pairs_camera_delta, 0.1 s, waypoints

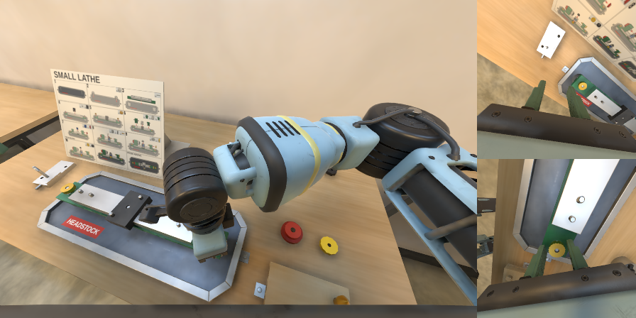R -54 174 352, 1 69 73, -28 -70 66, 40. L -579 -22 369, 0 68 73, 99 -9 8, 42. Base. Head 0 46. Camera 441, 0 -69 -72

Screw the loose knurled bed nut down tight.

R: position x=+1 y=+0 z=+0 rotation rx=-0.1 ry=-28.4 rz=-29.7 | L: position x=+0 y=+0 z=+0 rotation rx=-0.2 ry=+0.0 rz=+0.0 | base forward=+0 left=+0 turn_left=+0.0 | head pan=-0.6 tilt=+0.0
